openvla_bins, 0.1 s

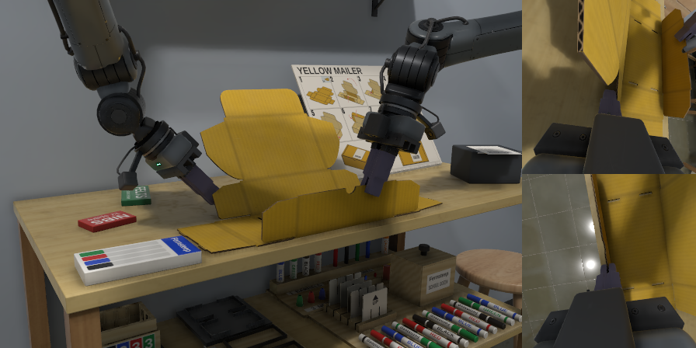R 184 22 824, -34 94 1, -54 -20 82, 2. L -85 36 866, 66 66 34, 52 -8 -85, 0. Base. Camera 254, 0 -98 -21

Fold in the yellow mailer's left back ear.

128 128 128 128 128 128 0 133 128 120 136 122 134 0 128 128 128
